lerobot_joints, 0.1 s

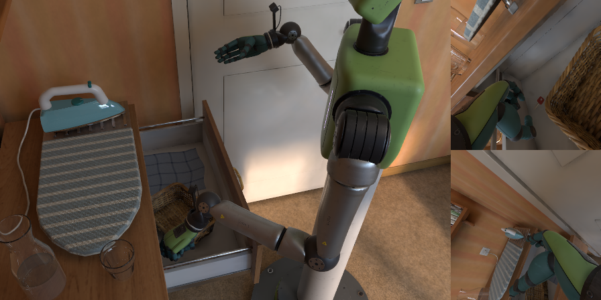R joints -6 24 26 139 59 -67 85, 452 -254 484, 47 87 -13, 81 -49 -31, 96, tips 15 -12 123, 21 106 124, 4 106 125, -13 107 122, -28 104 102. L joints 0 12 -12 98 -19 -74 50, 480 281 85, -4 7 -100, -82 -57 -1, 21, tips 17 -22 106, 17 -71 108, 6 -43 74, -10 -40 66, -22 -39 59. Camera 171 916 1175, 18 -71 -68, -97 -25 0
{"right_j1.pos": -6.3, "right_j2.pos": 24.4, "right_j3.pos": 25.6, "right_j4.pos": 138.9, "right_j5.pos": 59.1, "right_j6.pos": -66.7, "right_j7.pos": 85.2, "right_grip.pos": 100, "right_thumb_x.pos": 14.9, "right_thumb_y.pos": -12.0, "right_thumb_z.pos": 123.1, "right_index_x.pos": 21.1, "right_index_y.pos": 105.6, "right_index_z.pos": 124.2, "right_middle_x.pos": 3.9, "right_middle_y.pos": 106.3, "right_middle_z.pos": 125.3, "right_ring_x.pos": -12.6, "right_ring_y.pos": 106.7, "right_ring_z.pos": 121.6, "right_little_x.pos": -28.2, "right_little_y.pos": 104.3, "right_little_z.pos": 102.2, "left_j1.pos": 0.4, "left_j2.pos": 11.8, "left_j3.pos": -12.1, "left_j4.pos": 97.6, "left_j5.pos": -19.4, "left_j6.pos": -73.8, "left_j7.pos": 49.6, "left_grip.pos": 22, "left_thumb_x.pos": 16.8, "left_thumb_y.pos": -21.8, "left_thumb_z.pos": 106.4, "left_index_x.pos": 17.1, "left_index_y.pos": -71.4, "left_index_z.pos": 107.9, "left_middle_x.pos": 6.3, "left_middle_y.pos": -43.5, "left_middle_z.pos": 74.1, "left_ring_x.pos": -9.7, "left_ring_y.pos": -40.1, "left_ring_z.pos": 65.9, "left_little_x.pos": -21.7, "left_little_y.pos": -39.0, "left_little_z.pos": 59.5}

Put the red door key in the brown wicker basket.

{"right_j1.pos": -6.3, "right_j2.pos": 24.4, "right_j3.pos": 25.6, "right_j4.pos": 138.9, "right_j5.pos": 59.0, "right_j6.pos": -66.8, "right_j7.pos": 85.2, "right_grip.pos": 100, "right_thumb_x.pos": 14.9, "right_thumb_y.pos": -12.0, "right_thumb_z.pos": 123.1, "right_index_x.pos": 21.1, "right_index_y.pos": 105.6, "right_index_z.pos": 124.3, "right_middle_x.pos": 3.9, "right_middle_y.pos": 106.3, "right_middle_z.pos": 125.3, "right_ring_x.pos": -12.6, "right_ring_y.pos": 106.7, "right_ring_z.pos": 121.6, "right_little_x.pos": -28.2, "right_little_y.pos": 104.3, "right_little_z.pos": 102.2, "left_j1.pos": 2.4, "left_j2.pos": 12.4, "left_j3.pos": -13.5, "left_j4.pos": 92.3, "left_j5.pos": -19.9, "left_j6.pos": -71.6, "left_j7.pos": 52.6, "left_grip.pos": 23, "left_thumb_x.pos": 17.0, "left_thumb_y.pos": -21.1, "left_thumb_z.pos": 106.6, "left_index_x.pos": 17.1, "left_index_y.pos": -72.5, "left_index_z.pos": 108.2, "left_middle_x.pos": 6.3, "left_middle_y.pos": -43.5, "left_middle_z.pos": 74.4, "left_ring_x.pos": -9.8, "left_ring_y.pos": -40.2, "left_ring_z.pos": 66.3, "left_little_x.pos": -21.4, "left_little_y.pos": -39.0, "left_little_z.pos": 58.9}
